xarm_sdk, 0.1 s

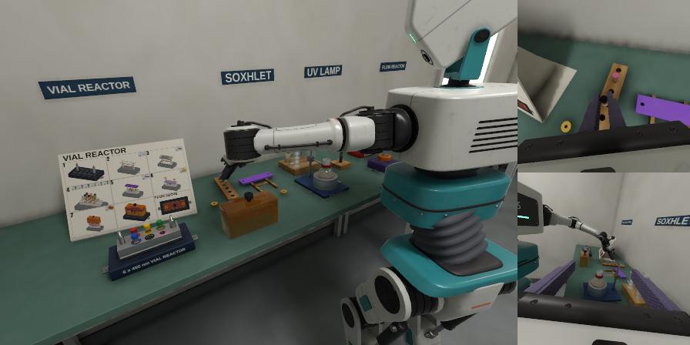R 449 -102 1084, -8 99 -7, 100 8 2, 128. L 507 587 901, 47 39 -79, 64 -77 0, 16. Base. Camera -448 614 1331, 90 -17 -41, -20 -98 -5
right.set_servo_cartesian([449.4, -101.9, 1084.4, 160.4, -85.8, 114.1])
right.set_gripper_position(850)
left.set_servo_cartesian([506.9, 586.8, 900.6, 179.8, -37.9, 39.7])
left.set_gripper_position(104)
base.move(0.0, 0.0, 0.0)

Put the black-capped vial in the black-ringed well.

right.set_servo_cartesian([449.1, -101.9, 1084.7, 159.9, -85.8, 114.6])
left.set_servo_cartesian([479.1, 607.6, 932.8, 179.9, -37.9, 38.2])
left.set_gripper_position(72)
